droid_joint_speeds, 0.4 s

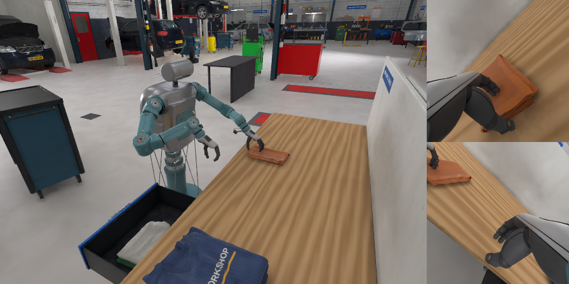R joints 59 59 -49 127 46 -85 56, 493 -256 933, 0 0 -100, 100 0 0, 36, tips 15 21 125, 21 72 125, 4 73 125. L joints 60 23 -59 88 20 -75 55, 618 119 831, 7 0 -100, -100 -2 -7, 70, tips 15 -5 124, 21 -89 125, 4 -89 125. Torso joints 262. Base. Camera 1076 -1270 1623, -44 78 -45, 88 48 -3

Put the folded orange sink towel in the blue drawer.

[0.00, 0.00, 0.00, 0.00, 0.00, 0.00, 0.00, 0.62, 0.000, 0.000, 0.000, 0.000, 0.000, 0.000, 0.000, 0.000, 0.000, -0.02, -0.01, -0.01, -0.03, -0.02, 0.04, 0.00, 0.28, 0.000, 0.000, 0.000, 0.000, 0.000, 0.000, 0.000, 0.000, 0.000, 0.000, 0.000, 0.000, 0.000]
